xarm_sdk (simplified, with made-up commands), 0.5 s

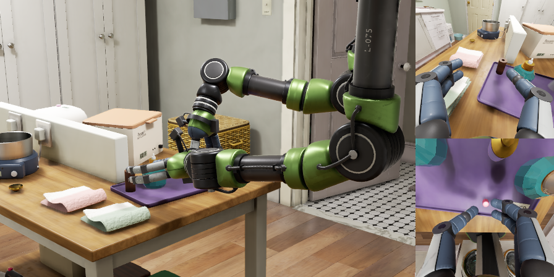R 525 -144 50, -2 -5 -100, -23 -97 5, 22, tips 0 -20 145, 12 19 147, -12 19 147. L 599 36 94, 96 -16 -24, -17 -99 0, 77, tips 0 48 145, 12 -46 147, -12 -47 146. Base. Camera -58 1262 532, 37 -89 -26, -93 -37 -1
right.set_servo_cartesian([525.3, -143.6, 50.2, 176.9, 0.3, -13.1])
right.set_gripper_position(148)
right.move_thumb(0.0, -20.1, 145.3)
right.move_index(11.5, 19.0, 146.7)
right.move_middle(-11.5, 19.0, 146.7)
left.set_servo_cartesian([598.7, 35.9, 93.5, -179.2, -76.0, -10.6])
left.set_gripper_position(522)
left.move_thumb(0.0, 48.0, 145.3)
left.move_index(11.5, -46.4, 146.8)
left.move_middle(-11.5, -46.6, 146.4)
base.move(0.0, 0.0, 0.0)

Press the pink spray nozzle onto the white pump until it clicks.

right.set_servo_cartesian([525.3, -143.1, 47.6, 177.0, 0.2, -12.3])
right.set_gripper_position(152)
right.move_thumb(0.0, -20.4, 145.4)
right.move_index(11.5, 19.4, 146.8)
right.move_middle(-11.5, 19.3, 146.8)
left.set_servo_cartesian([598.7, 36.0, 93.5, -179.1, -76.0, -10.6])
left.set_gripper_position(528)
left.move_thumb(0.0, 48.2, 145.2)
left.move_index(11.5, -46.8, 146.8)
left.move_middle(-11.5, -46.9, 146.4)
base.move(0.0, -0.1, 0.0)
